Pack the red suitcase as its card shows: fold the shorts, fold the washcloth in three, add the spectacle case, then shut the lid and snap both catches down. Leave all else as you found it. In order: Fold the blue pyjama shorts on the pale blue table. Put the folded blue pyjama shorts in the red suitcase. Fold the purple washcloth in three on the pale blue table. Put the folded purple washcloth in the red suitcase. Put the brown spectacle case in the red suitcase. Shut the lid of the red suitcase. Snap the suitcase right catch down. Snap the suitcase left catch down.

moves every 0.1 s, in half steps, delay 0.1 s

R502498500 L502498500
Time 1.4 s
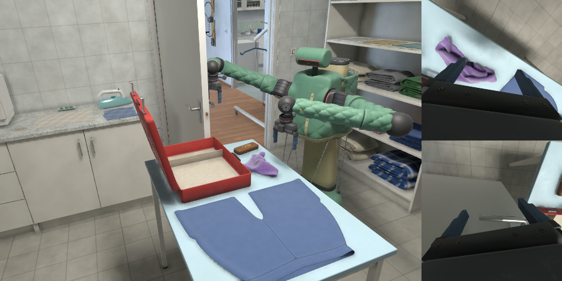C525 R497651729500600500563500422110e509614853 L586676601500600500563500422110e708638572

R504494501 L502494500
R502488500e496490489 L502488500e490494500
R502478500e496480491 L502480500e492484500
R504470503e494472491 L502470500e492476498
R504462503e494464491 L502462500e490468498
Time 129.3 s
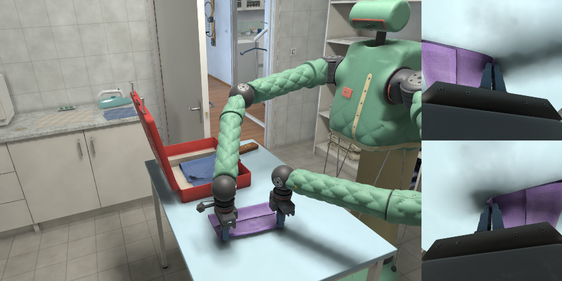C525 R503703468499600501472499596004e532600582 L557703483500600502528502404004e658632407

R495472524487500495500 L495472524487500495500
R495472525483500492500 L495474525483500494500
R494476529481500492500 L492476529481500494500
R494480529483500494500 L492478531483500492500
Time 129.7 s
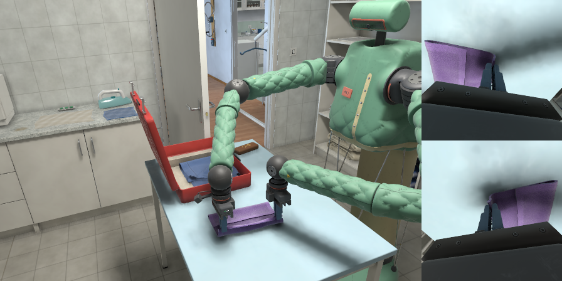C525 R502698472503600492472508596004e527597593 L556698487503600493528493404004e649630409

R494480531483500494500 L494482531483500492500
R493482533483498492500 L494484531481500494500
R493488533483498492500 L493488533481500494500e438498532
R491492533481500494500 L493492535483500492500e435496536
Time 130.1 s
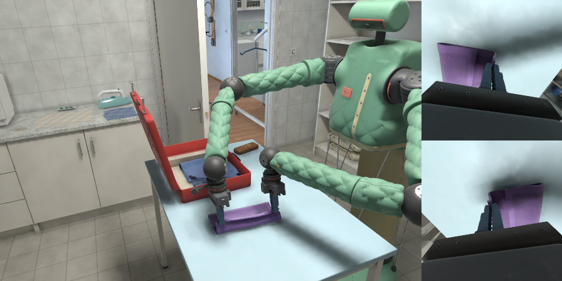C525 R500694479508597479472523593004e523598607 L554694494508597479528477407004e638630415

R493498535481500494500 L491496535483500492500e432482535
R491500535481500492500 L491498535481500492500e427472536
R491500533481500492500 L491498535481500494500e424464540
R493502533481500492500 L493502533481500494500e424460544
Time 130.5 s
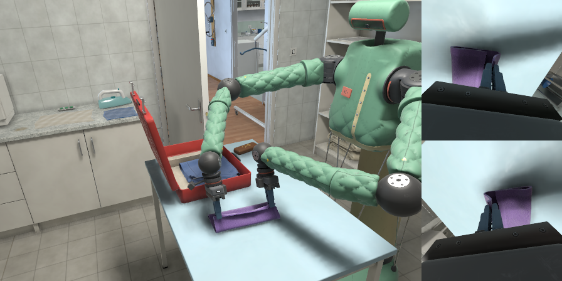C525 R498694486513593466474536590004e520602620 L552694501513593466526464410004e624626421

R493506533481500494500 L494508531481500492500e425460546
R494510529481500494500 L494512531481500492500e426462550
R495516524479500492500 L495516525481500492500e430464553
R496518522479500492500 L496516522481500492500e434466554
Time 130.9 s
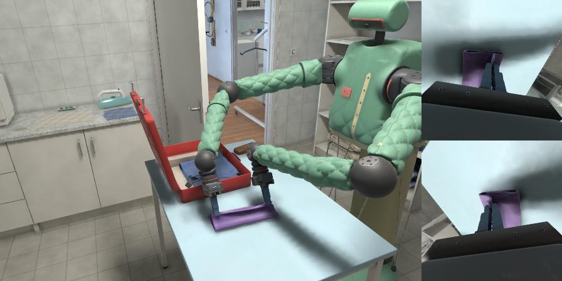C525 R496697492517587454476549584004e519609633 L550697507518587454524451416004e609617430

R497518516483500494500 L497516516481500494500e442474551
R500516510485500495500 L500514512485500495500e456488544
R501510506489500496500 L501510506489500496500e466486534
R501506504492500498500 L502506502e477488524
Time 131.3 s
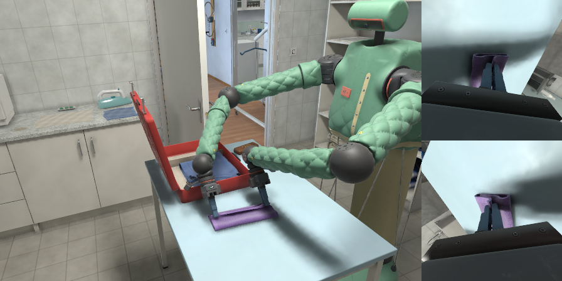C525 R495701495522580444478560577004e521618641 L549701510522580444521440423004e598611439

R502500500 L502502500496500499500e484494517
hold
L502498500500500500500
hold
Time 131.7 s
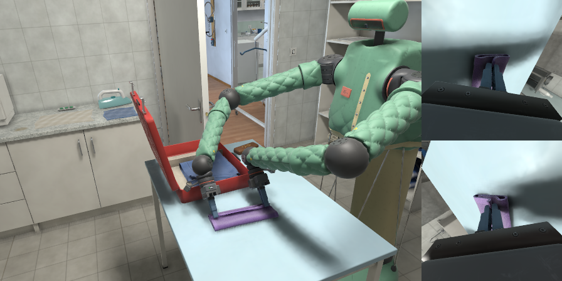C525 R495702495522579442479562576004e522621643 L549702511522578442521438424004e595608442

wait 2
L502498498
R505496497 L503498496
hold
R502498498
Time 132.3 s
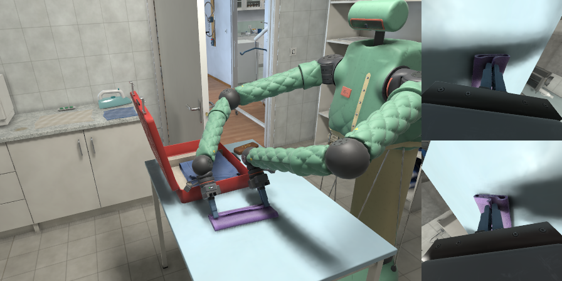C525 R495702495522579442479562576004e522621642 L549702510522579442521438424004e595608442

hold
hold
R502496500500500500510 L502496500500500500510
R502494500502500500505 L502494500502500500505e495490503
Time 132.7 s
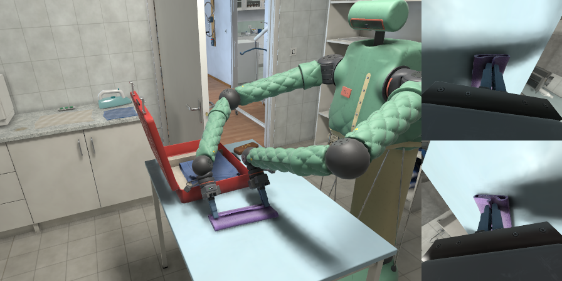C525 R495702495522579442479562576004e522621642 L549702510522579442521438424004e595608442

R502492500504500501509 L502494500504500503509e496484501
R504492501508500502500 L502494502507500504500e504488493
R504494503513502505500 L503496505513500505500
R499494506517502508500 L501496506517500508500
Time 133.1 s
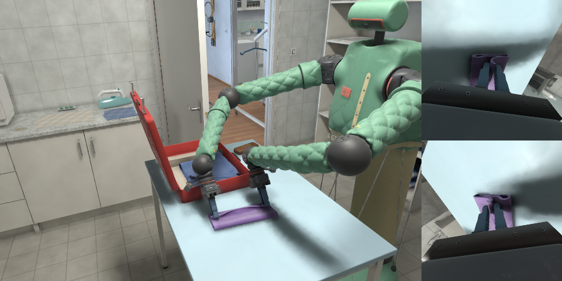C525 R495701495521581446478558579013e521619641 L549701510521582446522442421013e595605441

R498496510519500508500 L500496510519500508500
R497496514521500508500 L497498514521500508500
R497496516521500508500 L496498518521500508500
R496496520521500508500 L496498518521500506500
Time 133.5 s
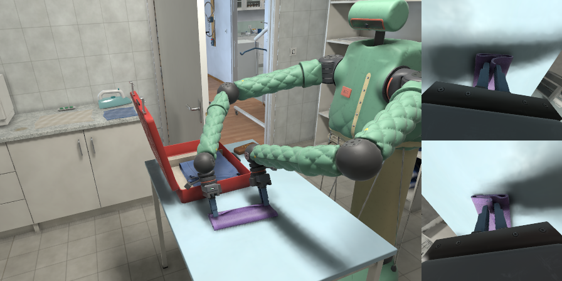C525 R495701497516589458476545586013e520611637 L548701513516589458525455414013e600606436

R496498520521500506500 L496496518519500506500
R496496518521500506500 L496496518521500508500
R498496520521500508500 L496498520521500508500
R498496520521500508500 L498498520521500508500e517512487
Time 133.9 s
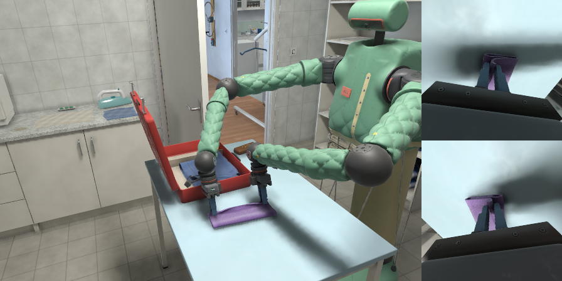C525 R493701501511595472474530592013e519604632 L547701516511595472527470408013e605609431

R496494518521500508500 L498496520521500508500
R497494514519500508500 L497492514519500508500
R498490512517500506500 L498492510515500507503
R500486510513500505500 L498486508511500504500
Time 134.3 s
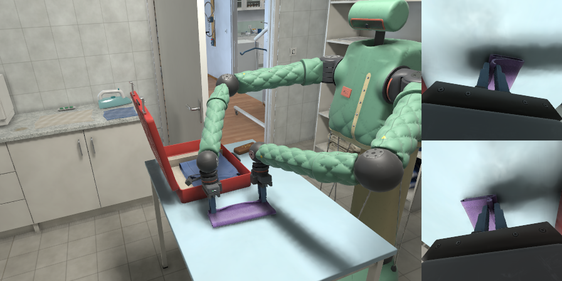C525 R492701504505599486472515595013e519598627 L546700519505599486528485405013e610610427

R501478506509498504503 L500480508509500504500
R501474506507500504500 L501474506509500504500
R501474504507500504500 L501474504508500502500
R502478502 L502480502504500501500
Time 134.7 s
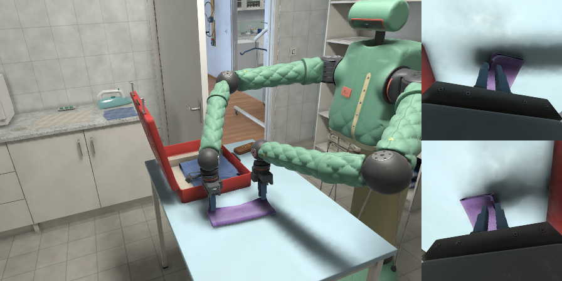C525 R492697505503600493472508596016e519593624 L546696520502600493529493404016e614610424

R502484502502500500500 L501486504502500500500
hold
hold
hold
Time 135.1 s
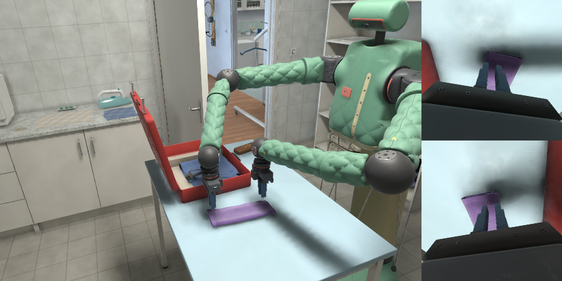C525 R492694505502600495472506596016e519591623 L546694521502600495528494404016e615609423

R502496502
hold
R501496504 L502496502
L501496504
hold
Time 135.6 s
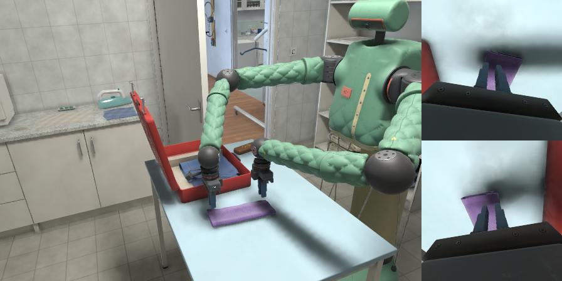C525 R492694505502600495472506596016e519591623 L546694521502600495528494404016e615609423

hold
R502496502
hold
R502496500500496500500e504506482 L502498500500504502500
R500496500500492500503e503510476 L502498500500508502503
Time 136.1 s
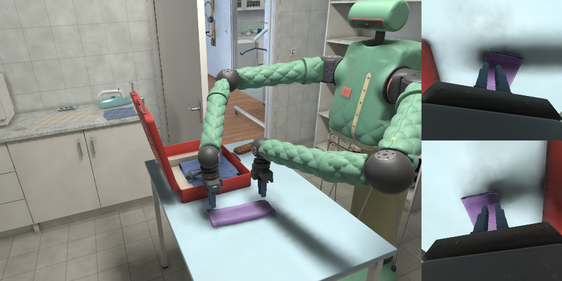C525 R492694505502600495472506596016e519591624 L546694521502600495528494404016e615609423

R500494498500486500500e502518478 L504496499500514500500
R503498496500480498504 L505496497500520500504
R501496494500474498500 L505496497500526502500e500494498
R501494494500470500500 L505496495500530502500
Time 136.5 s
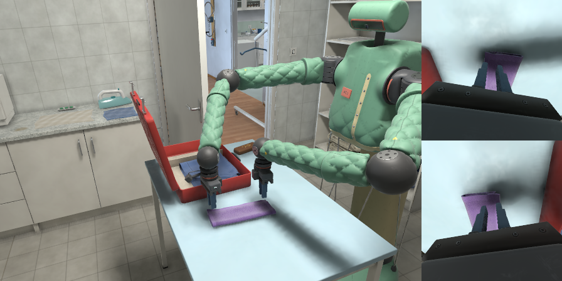C525 R492694504504600495460506591020e519591622 L546694520501600495516495401020e615609423

R503496495500468500500 L505498495498532502500
R503496496500468498504 L507498495498532502504
R501496496500468498500 L505496497500532502500
R501496496500468498500 L505496497500534502500
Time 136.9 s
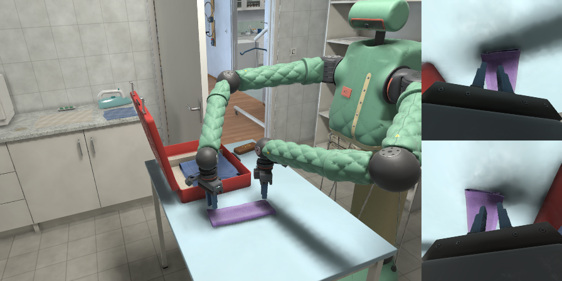C525 R492694503506600497439506579024e519592620 L547694518498600494492494400024e616606421

R501496494500468498500 L505498497500532502500
R501496494500468500504 L505498495500532502504e500494500
R503496495500468500500 L505496495500532502500
R503496496500468498500 L505496497500534502500
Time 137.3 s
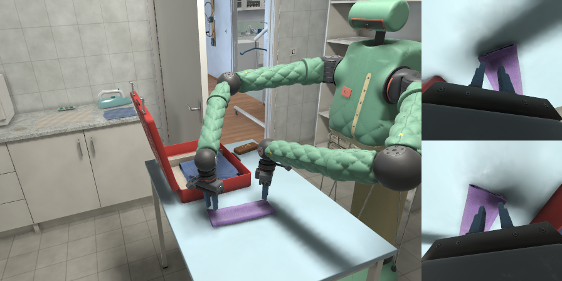C525 R492694501507600499422506563028e520594618 L548694517495600495468494405028e618605420

R503496496500468498500 L505498497498534502500
R501498496500468498503 L505498497498532502503
R501498496500468498500 L504496499498530502500e500494498
R503498496498468498500 L505498497497532504500
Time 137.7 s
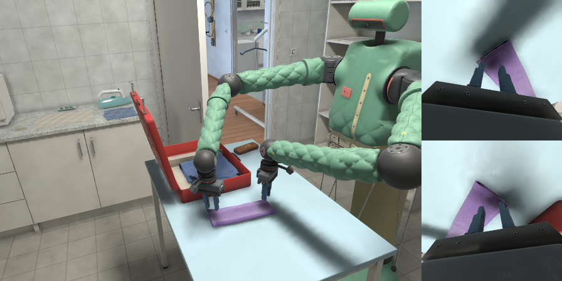C525 R492694500509600501410507542031e520595615 L549694516493600495447492416031e620603419

R503500496497468495500 L503500496497534504500
R502502498497470495503 L502502498495532503503
R501502496496470497500 L504504499495532503500e495494503
R501504496496468497500 L504506499495532503500
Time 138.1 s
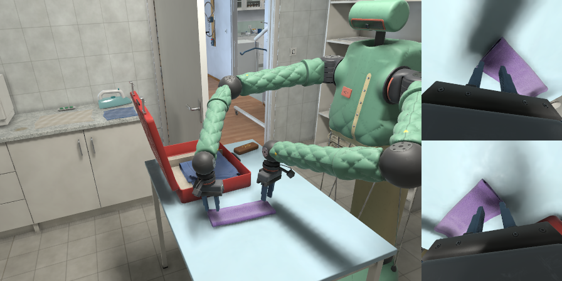C525 R492695499511599502403511520034e521597613 L549695515489599495428489432034e621601418

R502506498497468495500 L504506499495532503500
R502508498497468495503 L504508499496532501503
R502508498497468495500 L502508498496532501500
R502508498497468495500 L502508498495530503500
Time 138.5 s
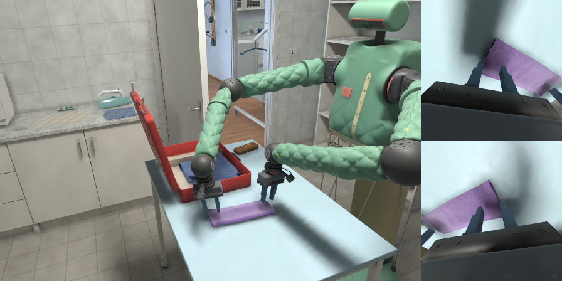C525 R492697497514599503401514495037e522600611 L550697514487599495414486452037e621599417

R502506498498474498500 L502508498497528504500
R502506498498476498500 L504508499498524502500e498494500
R502504500498482498500 L502504500498516502500e493496505
R502502502498490498500 L502500502498512502500
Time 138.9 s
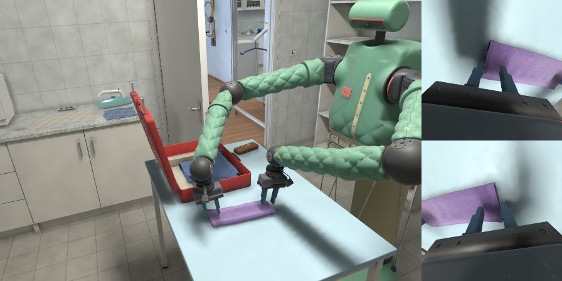C525 R493699497516599504404516478037e522603609 L550699513484599496407484468037e621598417

L502500502
R502498500500498500500
hold
hold
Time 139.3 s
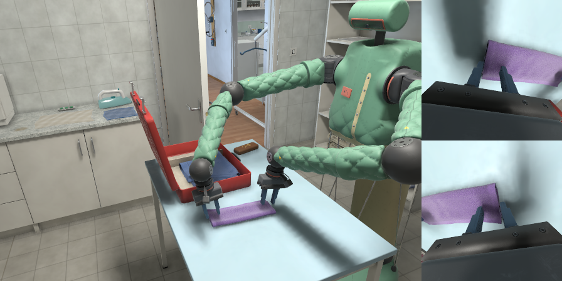C525 R493699497517599505405517473037e523603609 L550700513483598496405483473037e621598417

R501500504 L502500502
R501504504 L502504502
R499508504 L502508502
R500510502 L502510502
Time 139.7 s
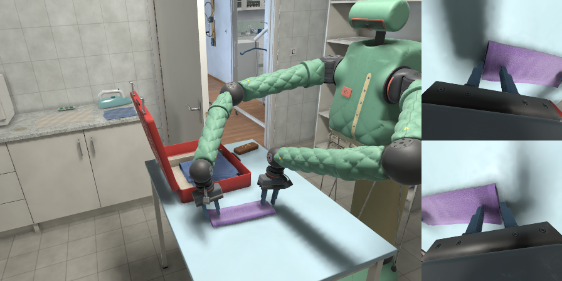C525 R493701497517598505405517473037e523604608 L550701513483599496405483473037e621598417

R500512502 L504512503
R500512502 L503512505
R500508502 L501510504
R500506502 L502506502
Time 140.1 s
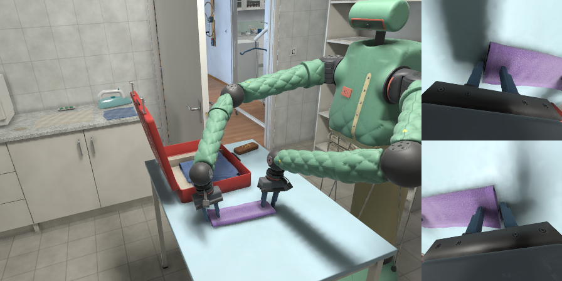C525 R492703496517598505405517473037e523606607 L550703513483599496405483473037e621600417

hold
hold
hold
L502500502
R502500502
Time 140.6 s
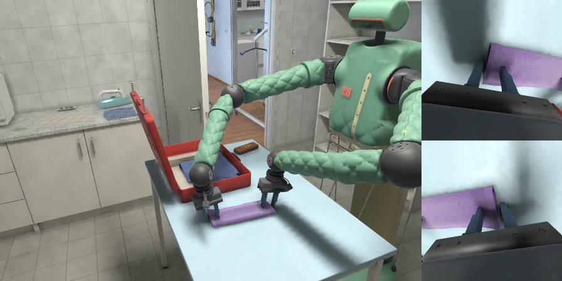C525 R492704496517598505405517473037e524607607 L550704513483598496405483473037e621601417

R502502502 L502502502
hold
hold
R502500502 L500500502
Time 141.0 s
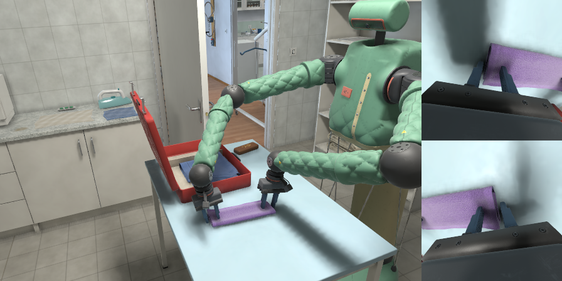C525 R492705496517598505405517473037e524607607 L550705513483598496405483473037e621601418

hold
R501500504
L502500502
R502500502
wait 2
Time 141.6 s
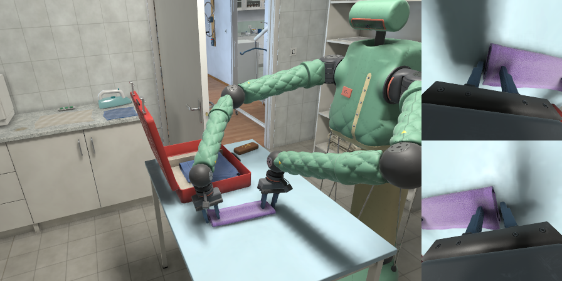C525 R492705496517598505405517473037e524607607 L550705513483598496405483473037e621602418

R504500503500502500496 L500500502498500500496
hold
R505502505498500498491 L498500502498500502494
R505500505498500498500 L496502499
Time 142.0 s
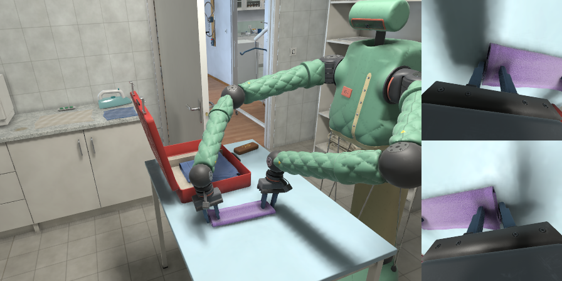C525 R492705496517598505405518474033e524607607 L550705513483598495405482473033e620601418

R505500505500500498494 L496502499500500502494
R507502504501500496500 L496500499499500504500
R507502504501500496495 L498502500499500504494
R507500504 L496500501499500504500
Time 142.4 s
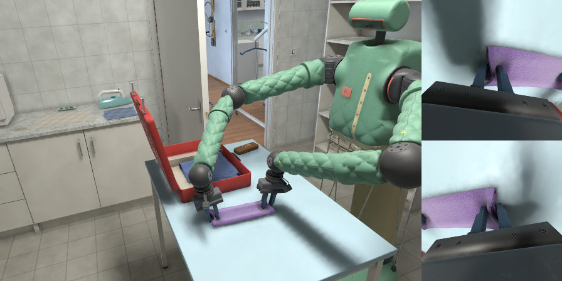C525 R494705497521598505406521474019e524608607 L549705513480598494406479473019e621602418

R505500505500500498494 L496502501498500502495
R507500506501500496500 L496502499498500502500
R505502505501500496495 L498500500499500504494
R505500503 L496502499499500504500
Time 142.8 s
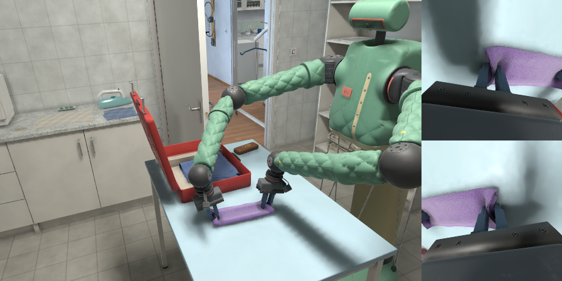C525 R495705497523597506406523474014e524609607 L548705513478597493406477473015e620602418

R507500504500500498493 L496502499500500502494
L498500502500500502500
L500502502498500500495
L502502500498500500495
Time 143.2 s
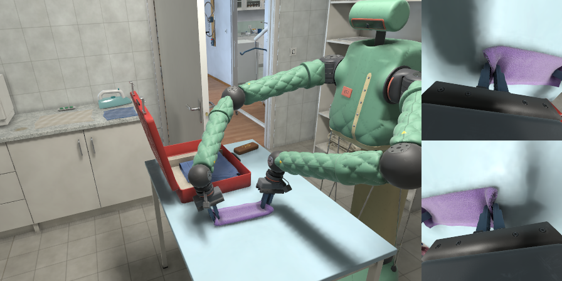C525 R495705497525597506407525474008e524609607 L547705512475597493407474473010e621602418

R502500502500500500500 L502502500500500500495
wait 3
L502502502
hold
hold
R501490504 L502492500500500498500
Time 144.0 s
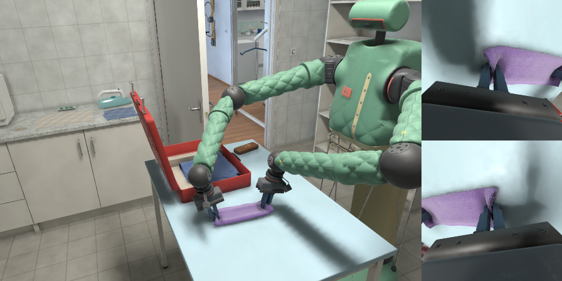C525 R495705497525597506407526474008e524609607 L547704512475597493407474474009e621602418

R501478504500498502500 L502480502
R499458504499498504500 L499462504501498496500
R497440504499498506500 L497444505501498494500
R494430507498498508500 L494432509502498492500
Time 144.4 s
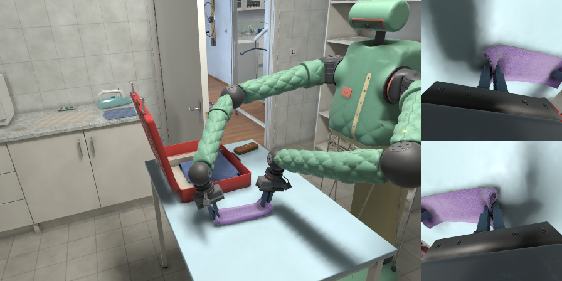C525 R495701497524597507407524473007e523606608 L546701512477597493407476473009e621600417

R494426509498496508500 L491428514502498492500e487464505
R489430516498496508500 L487432522504498493500e482468510
R483434525500496508500 L481434531506496493500e476474516
R478440538502496509500 L475440544506496493500e464480525
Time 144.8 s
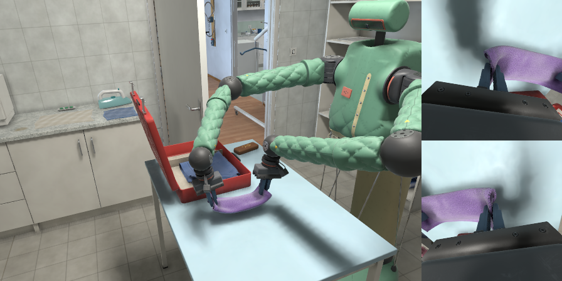C525 R493686499518598506406519471007e521597613 L544687515482598495406481471008e619592418

R471444551502496509500 L470444557507498495500e457484532
R469458561503496507500 L470458567507498495500
R469462563503496507500 L467464571507496495500
R473478562505496507500 L470480567507496497500
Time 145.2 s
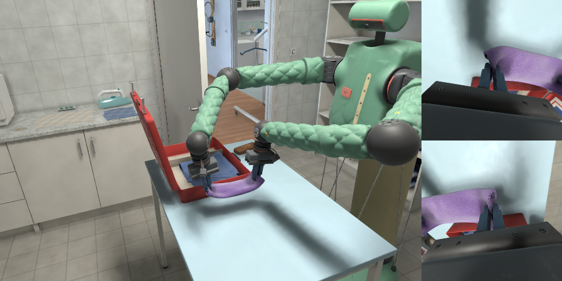C525 R487675509512599508406514469007e519588622 L538675526486599499406486469008e611587424

R471486563505498507500 L470486567508498500500e452514545
R471492563505498505500 L471490570508500500500e452512547
R470492567505498505500 L469492571508498500500
R469492569505498505500e498498528 L469492571506498499500
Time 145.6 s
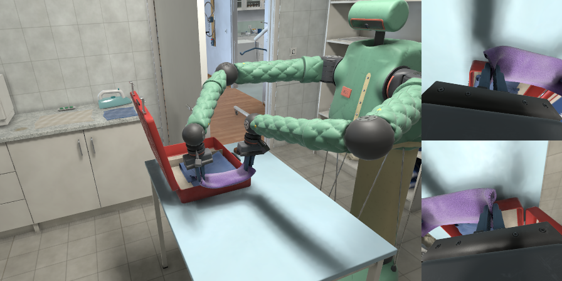C525 R481672522507599512406511467007e518584632 L531672540487599504406489467008e601588433

R469490571505498505500e499492526 L468492575508498500500
R471492574505498505500 L470494576508498502500
R471496572507496506500 L473498574508498502500
R469490571507496506500 L469492573508498500500e457522559
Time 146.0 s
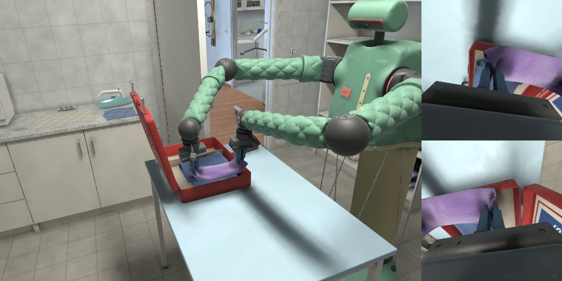C525 R474672537504599515406509466007e518581643 L524672556487599509407491465008e592591443

R471494570505498505500 L471496572506500499500e459520559
R471496570505500505500 L473496572506500501500e461520559
R471498572507498504500 L475498572508498502500e466528556
R471496570507498504500 L473496572508498502500e468528557
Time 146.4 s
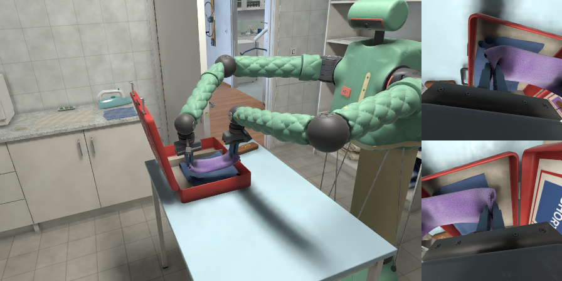C525 R467671553500598519406507465007e518578653 L516671572487598514407493464008e583593455

R473496570505500503500 L473498570508500502500e467524561
R473498570505500503500 L473500570508500502500e469524561
R471498574505500505500 L473498572508500502500e471524561
R471496570505498505500 L473498572506500501500
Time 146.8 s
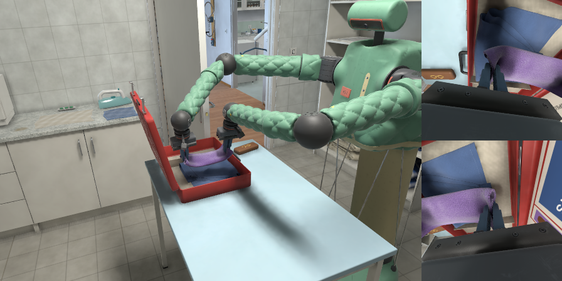C525 R460671568498597524407507465007e519577662 L510671587486597519407494464008e576596467

R473498570507498504500 L475500570506500501500
R473498570507500504500 L473498570508500502500
R473500570505500503500 L473498570508500502500
R473500572505500503500 L475500570508500502500e477522571
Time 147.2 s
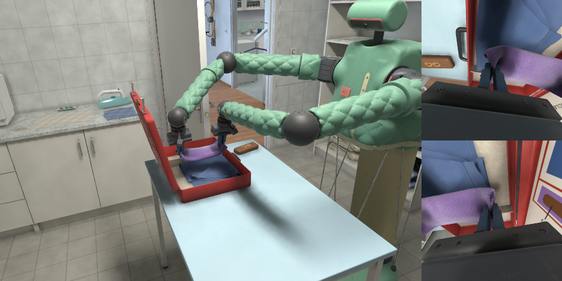C525 R454671582496596527407506465007e521577670 L504672601486596522407495464008e571600480

R475498572505498503500 L475500572505500503500
R475498570505500503500 L475500570505500503500
R476500569505500503500 L478502569506500501500
R477502563e502512511 L479502561
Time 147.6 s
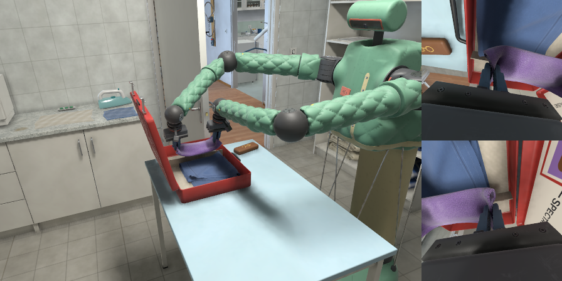C525 R448672598494595531407506465007e523577679 L498672617484595527407495464008e567602494

R481500551504498503500e501512506 L484500550504500503500
R488498536e498510498 L489500534
R495500524 L494500521
R498496510 L498498510
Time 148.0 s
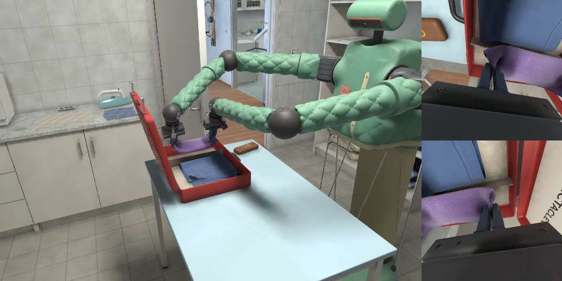C525 R443673611493594534407506465007e525576684 L493673630483594529407495464008e565604504

hold
hold
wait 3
R503496496 L505496497
R503496495 L505496495
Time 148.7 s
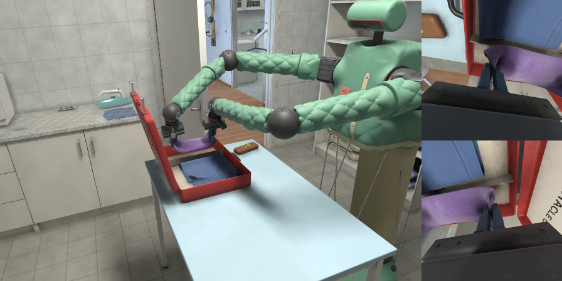C525 R442673613493594534407506465007e525576685 L492674632483594529407495464008e564605506

R503496495
hold
hold
hold
